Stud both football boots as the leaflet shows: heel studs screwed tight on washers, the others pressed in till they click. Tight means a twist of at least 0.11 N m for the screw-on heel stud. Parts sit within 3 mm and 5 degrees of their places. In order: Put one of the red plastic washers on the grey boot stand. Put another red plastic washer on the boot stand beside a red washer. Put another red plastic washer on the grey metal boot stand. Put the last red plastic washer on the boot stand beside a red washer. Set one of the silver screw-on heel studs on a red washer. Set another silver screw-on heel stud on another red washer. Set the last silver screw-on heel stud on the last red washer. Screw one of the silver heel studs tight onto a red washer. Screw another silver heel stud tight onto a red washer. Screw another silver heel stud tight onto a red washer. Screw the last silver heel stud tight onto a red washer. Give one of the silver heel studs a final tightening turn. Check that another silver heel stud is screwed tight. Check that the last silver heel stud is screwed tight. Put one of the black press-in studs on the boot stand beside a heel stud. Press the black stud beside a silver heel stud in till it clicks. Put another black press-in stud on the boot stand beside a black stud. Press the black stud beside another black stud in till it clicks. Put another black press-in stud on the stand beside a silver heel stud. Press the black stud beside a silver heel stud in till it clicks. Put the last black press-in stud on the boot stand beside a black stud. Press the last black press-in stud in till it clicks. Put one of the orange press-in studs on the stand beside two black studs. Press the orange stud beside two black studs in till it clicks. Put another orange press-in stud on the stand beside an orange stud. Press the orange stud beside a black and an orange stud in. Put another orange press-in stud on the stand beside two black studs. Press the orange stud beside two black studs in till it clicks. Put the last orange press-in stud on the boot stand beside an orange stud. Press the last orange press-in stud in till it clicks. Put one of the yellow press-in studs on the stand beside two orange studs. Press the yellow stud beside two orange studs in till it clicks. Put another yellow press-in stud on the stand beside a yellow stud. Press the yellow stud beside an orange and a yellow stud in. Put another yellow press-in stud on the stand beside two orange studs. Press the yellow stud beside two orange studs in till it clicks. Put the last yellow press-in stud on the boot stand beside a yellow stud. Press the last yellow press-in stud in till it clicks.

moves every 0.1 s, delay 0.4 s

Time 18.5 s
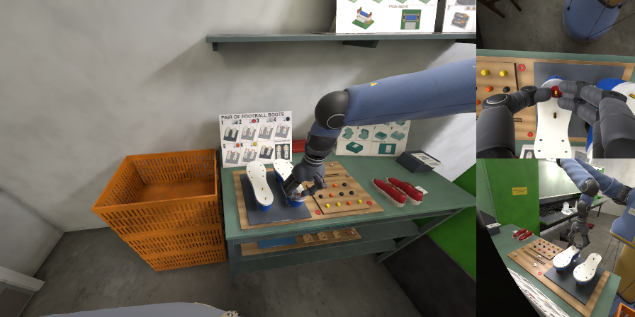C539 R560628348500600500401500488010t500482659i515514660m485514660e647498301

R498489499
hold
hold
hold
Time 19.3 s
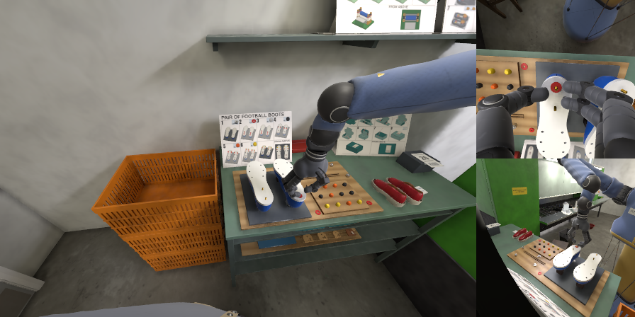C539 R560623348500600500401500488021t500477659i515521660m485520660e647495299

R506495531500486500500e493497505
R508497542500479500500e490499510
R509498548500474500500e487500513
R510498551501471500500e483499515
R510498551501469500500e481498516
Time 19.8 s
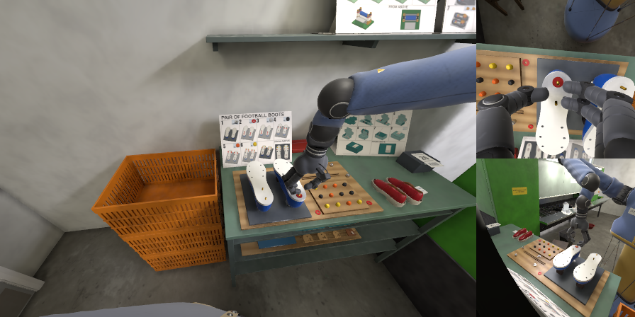C539 R561621352500600500402500482021t500477659i515521660m485520660e646494299

R510498550502467499500
R509499550502467499500
R509501551501467500500e475501520
R510507550501467500500e472503522
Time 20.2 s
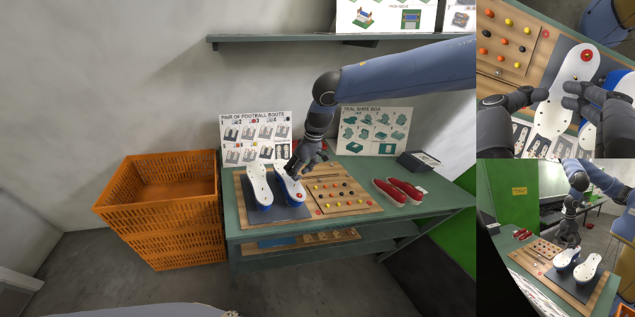C539 R565621372499600499414499448021t500477659i515521660m485520660e640492304

R509517545502467499500e473509524
R508528539502468499500e482524525
R506538529502470500500e492535524
R504545520501472500500e498542522
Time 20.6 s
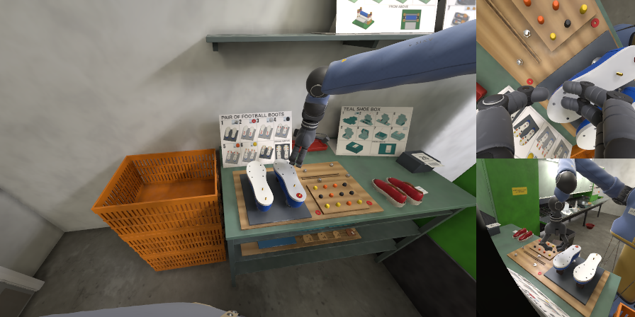C539 R570621394499600499449498414021t500477659i515521660m485520660e629492312

R501543511502477500500e503541517
R499537504502483500500e502532512
R498525500501490499500
R498514499501495499500
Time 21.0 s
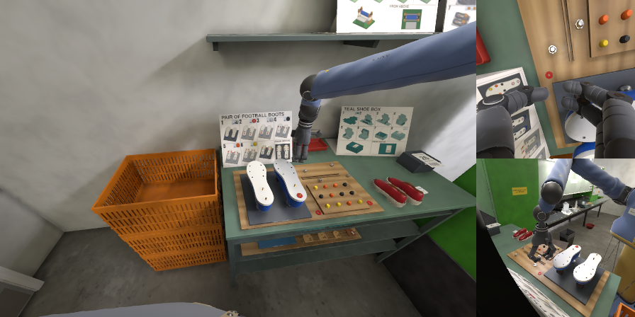C539 R574633411500600499494499400021t500477659i515521660m485520660e621499322

R498506499501498500500
hold
hold
hold
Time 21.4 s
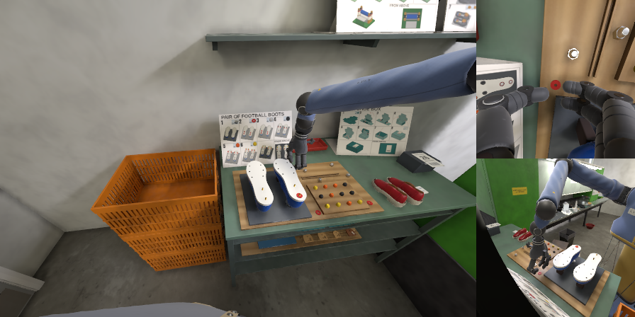C539 R574648414500600499520499402021t500477659i515521660m485520660e620511327

hold
R498508500
R498516500
R499516500
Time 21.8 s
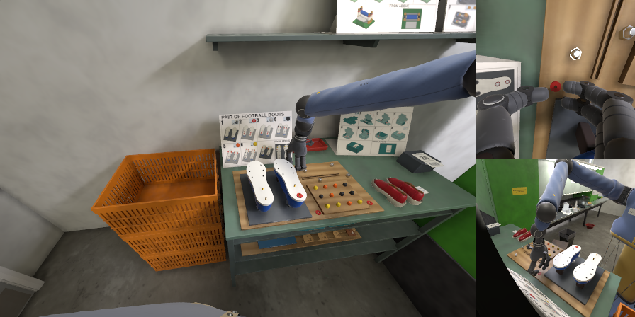C539 R574650414500600500522500402021t500477659i515521660m485520660e621512328

R499509500e503514503
Re504512502
R499500498
Rt500501500
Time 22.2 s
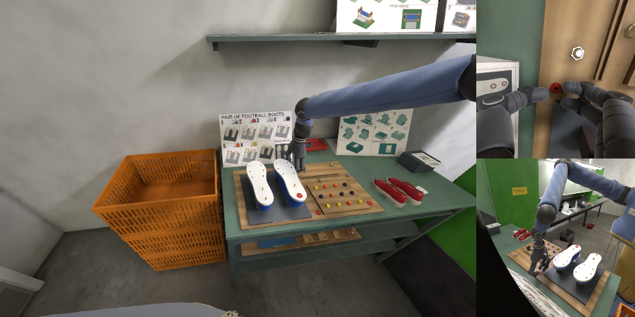C539 R574654415500600500522500402021t500477659i515521660m485520660e621515329

Rt500506500i500496500m500496500
Ri500495500m500495500
hold
Rt500503500i500495500m500495500
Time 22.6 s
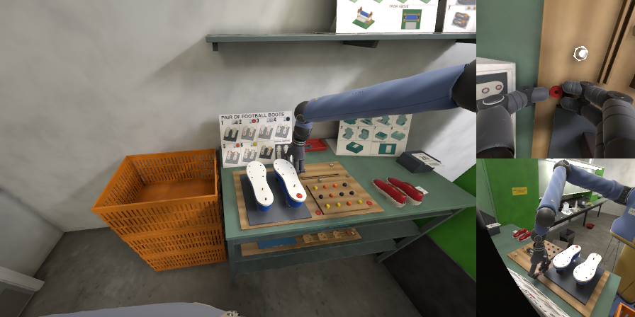C539 R574657414500600500522500402020t500478659i515520660m485520660e622518329

Rt500503500i500495500m500495500
Rt500498500i500499500m500499500
Rt500500499i500499499m500499499
R499500500t500502498i500499498m500499498
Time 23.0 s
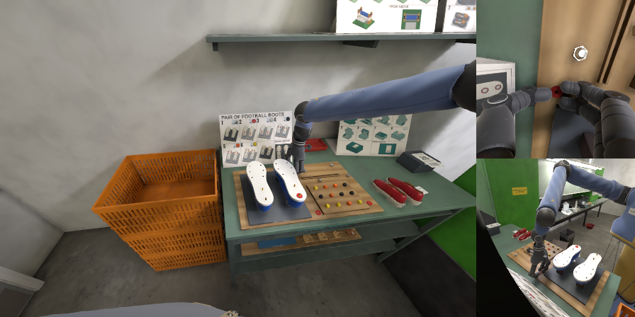C539 R574657414500600500522500402011t500483658i515516660m485516660e622518329

Rt500503498i500498499m500498499
hold
Rt500503499
hold
hold
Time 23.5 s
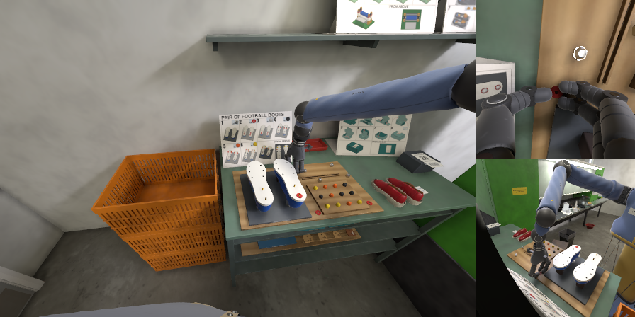C539 R574657414500600500522500402010t500483658i515515660m485515660e622518329

R499495500
R499490500
R499482499500502500500
R499475498500506500500
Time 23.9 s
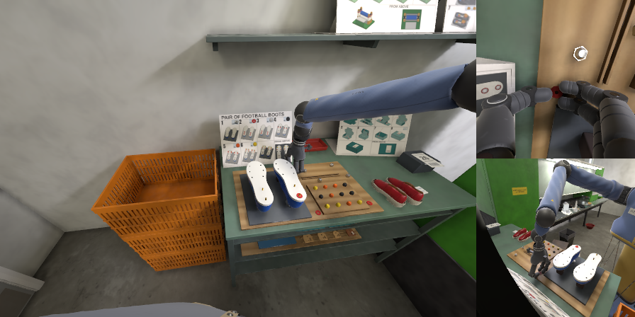C539 R574657414500600500522500402010t500483658i515515660m485515660e622518329

R498464498500513500500
R498454498500521500500
R497448496500526500500
R496448493499528500500e503481490
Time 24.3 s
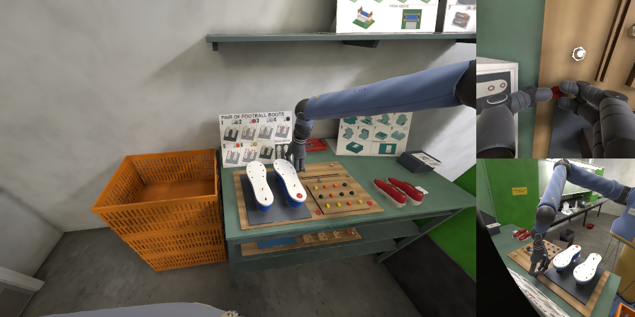C539 R574653414500600500521500402010t500483658i515515660m485515660e622516328

R494451486499530500500e504481489
R491457478499532500500
R487474466499533499500
R484490455499533500500e518500487
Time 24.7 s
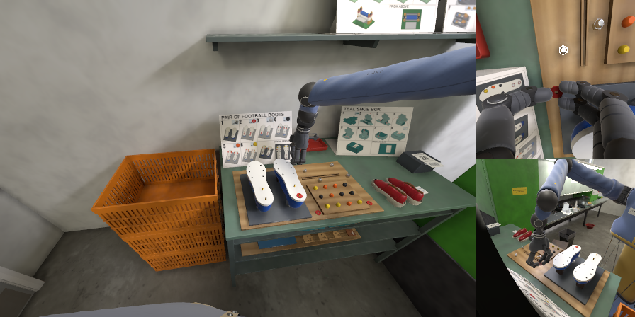C539 R574636414500600501493501400010t500483658i515515660m485515660e626509323

R482499450499533500500e515493485
R482500450499532500500e513493486
R481502450499531500500e515501488
R482503452499529501500e512497488
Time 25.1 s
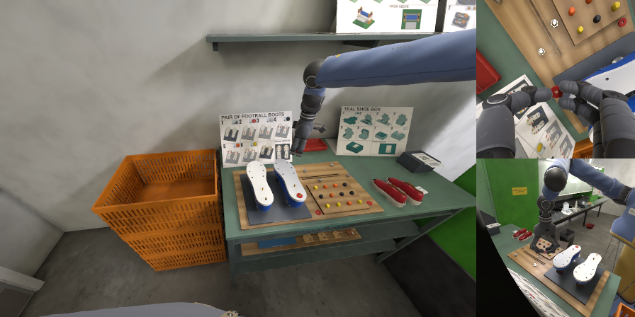C539 R571618405500600501449501414010t500483658i515515660m485515660e631502317

R484503456498525501500e506490489
R485503461498520501500e506494492
R487506468499515500500
R491507476499511500500
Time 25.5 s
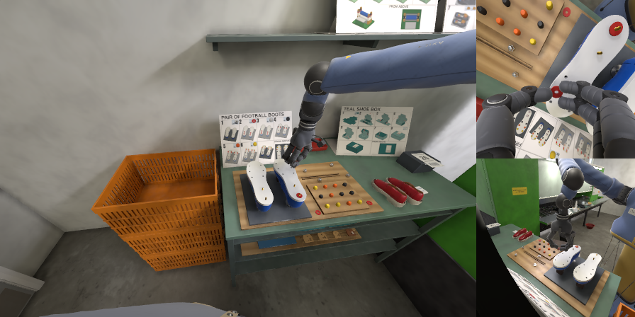C539 R564618384501600501415501448010t500483658i515515660m485515660e638499310

R494507486499507501500
R497505495
R498503498
R499501499499500500500
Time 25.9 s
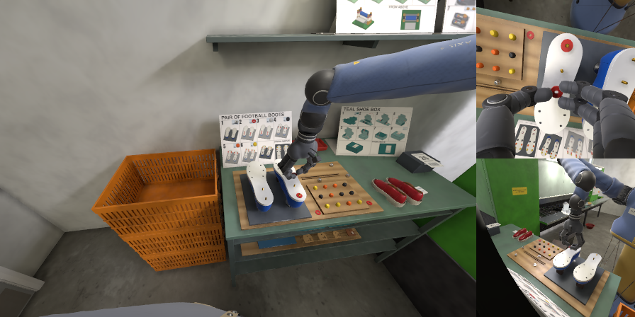C539 R558620367501600501403501477010t500483658i515515660m485515660e640497307

hold
hold
hold
hold
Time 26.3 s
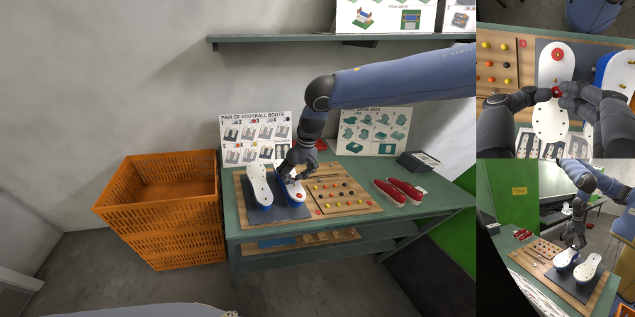C539 R557623364500600500401500483010t500483658i515515660m485515660e642499307

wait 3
R501501494
R503503489
R503503489
R501503494
R499503497
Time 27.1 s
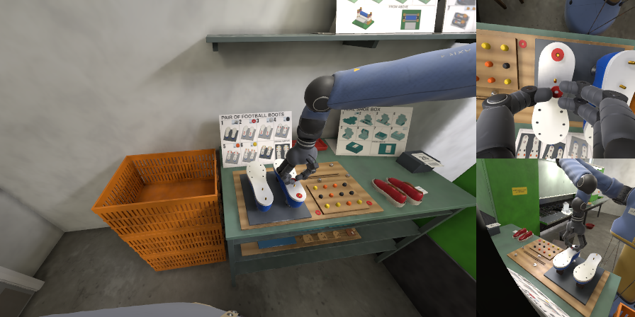C539 R557623364500600499401500483010t500483658i515515660m485515660e642499307

R498503499
R498503500
R498503500
R499501499
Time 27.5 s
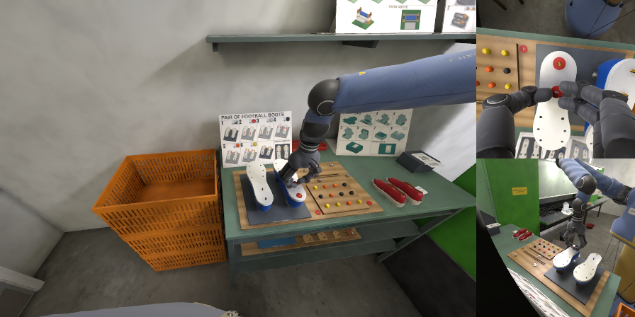C539 R558625360500600500401499483010t500483658i515515660m485515660e644500306

hold
hold
hold
R498502499
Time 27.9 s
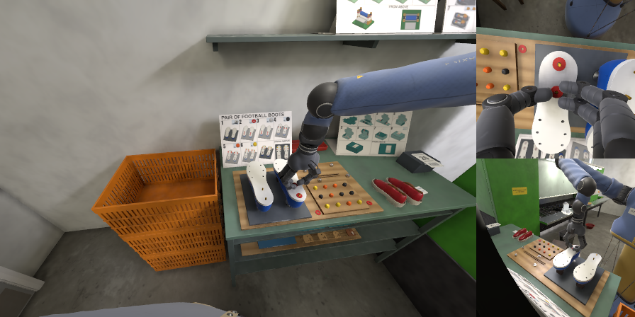C539 R558627360500600499401500483010t500483658i515515660m485515660e644501306

R498505499t500502499
R499505500t500501500i500499500m500499500e499502501
Rt500499500i500501500m500501500
Rt500498500i500503500m500503500
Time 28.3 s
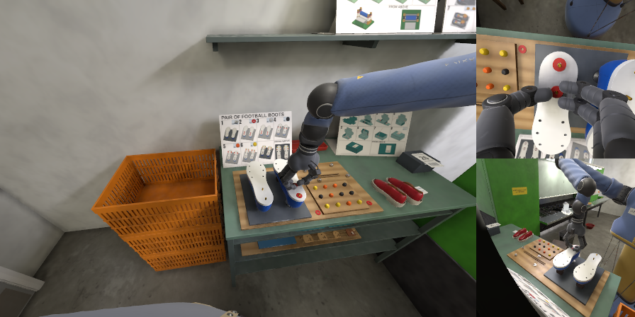C539 R559627360500600499401500483010t500483658i515515660m485515660e644501306

Rt500496500i500504500m500504500
R499499499t500496500i500505500m500505500
hold
hold
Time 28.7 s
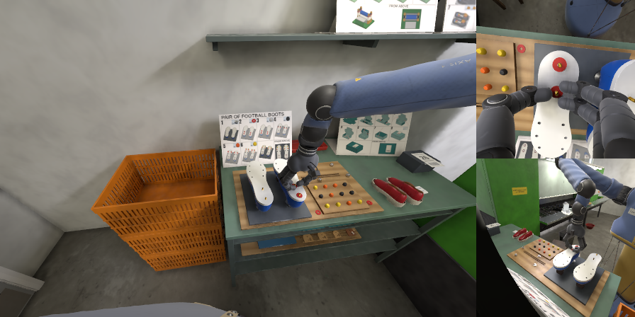C539 R558628360500600499401500483010t500483659i515515660m485515660e644501306

Rt500499500
hold
hold
hold
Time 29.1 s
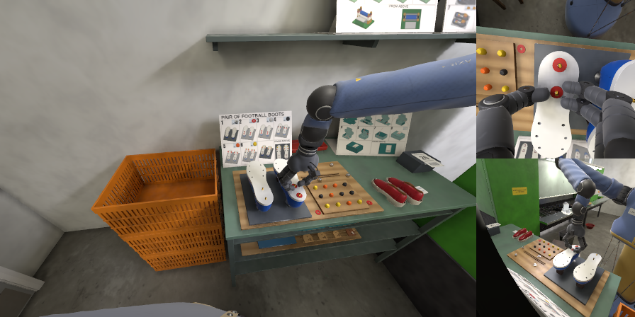C539 R558628360500600499401499483019t500479658i515520660m485520660e644501306

R498498499
R498496499
R499493499
R499488500
R499485500
R498489500
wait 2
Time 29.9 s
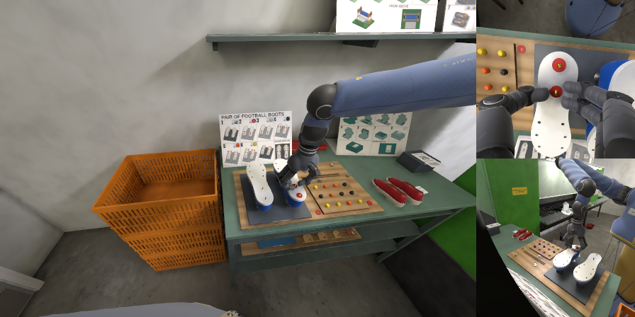C539 R558627360500600499401500483020t500478658i515520660m485520660e644501306

hold
hold
R502494499501499500500
R508491499501497500500
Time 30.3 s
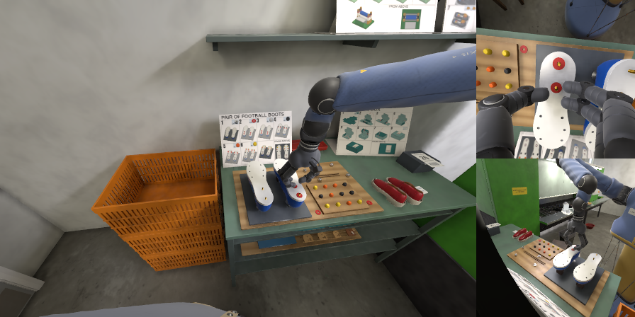C539 R558623360500600500401500483020t500478658i515520660m485520660e644499305

R521492499500493500500
R535496499500488499500e520498479
R546498499500483499500e526499472
R552498499500480500500e527501469
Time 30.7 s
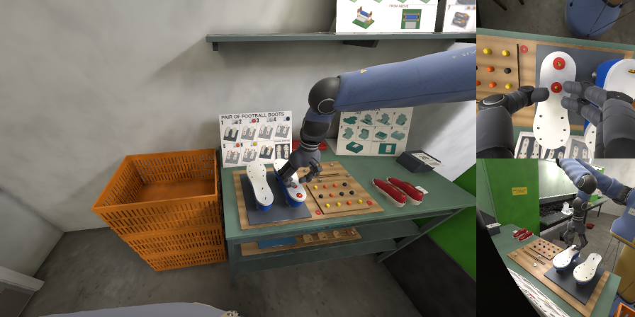C539 R559623360500600500402500482020t500478658i515520660m485520660e644498304

R554500498500477500500e527502467
R554501499500476499500e524502469
R553502499500475499500e521504472
R553503499500475499500e520504473
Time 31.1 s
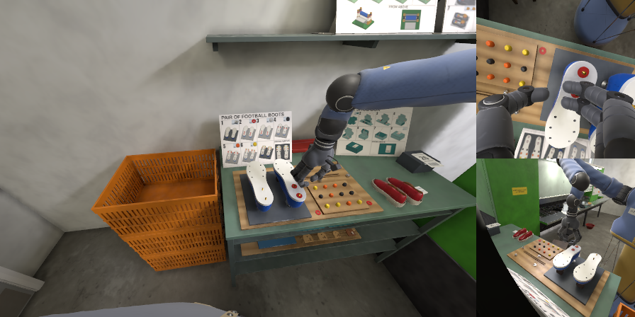C539 R573621360500600500406500466020t500478658i515521660m485520660e652497295

R554504499500474499500e519505474
R553506499500474499500e517506476
R553508499501474499500e514506478
R552511499501474499500e513507480
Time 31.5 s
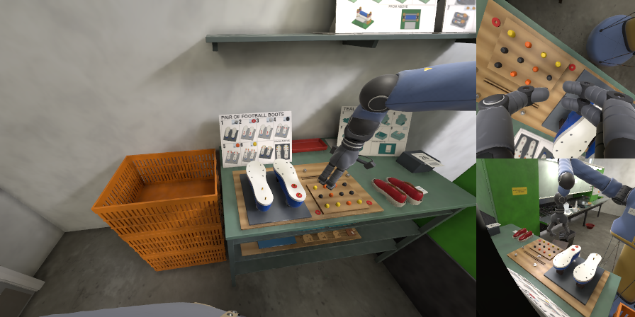C539 R596622360499600500424499435020t500478658i515521660m485520660e662498282

R551515498500474499500e517519483
R549520499500475499500e519529486
R545527499501477499500e517530489
R540532499501479499500e516535492
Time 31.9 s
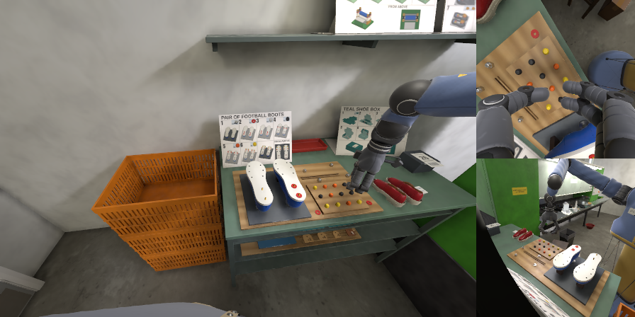C539 R620625360499600500454499411020t500478658i515521660m485520660e670500271

R527535499501482499500e512533498
R516534499501486499500
R506525500501491499500
R500515499500496499500
